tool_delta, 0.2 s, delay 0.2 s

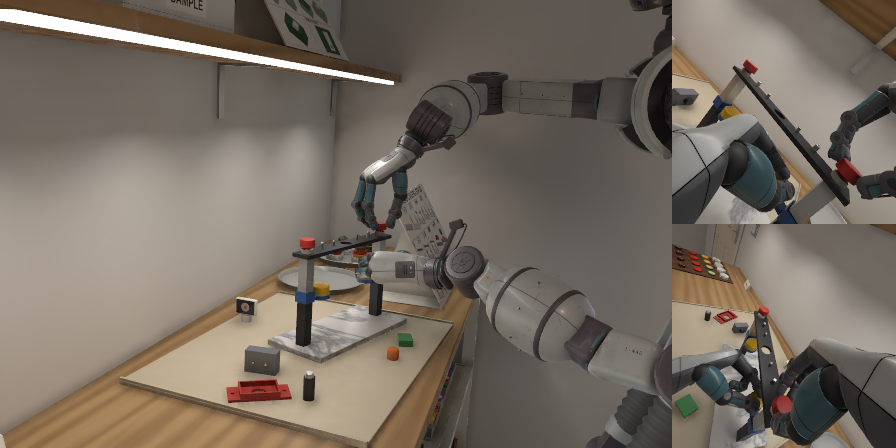R 116 264 1422, 0 100 1, -93 0 -36, 25, tips 22 35 153, 34 80 155, 9 81 155. L 95 359 1380, -34 27 90, 94 1 35, 0, tips 22 -46 153, 24 -71 155, 8 -54 93. Base. Camera 1327, 1 19 98, 100 -5 0

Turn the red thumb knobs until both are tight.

R501501502500501545483t501511497i499496499m499496498 L500500500t500500500i501500500m500500500 B500500500
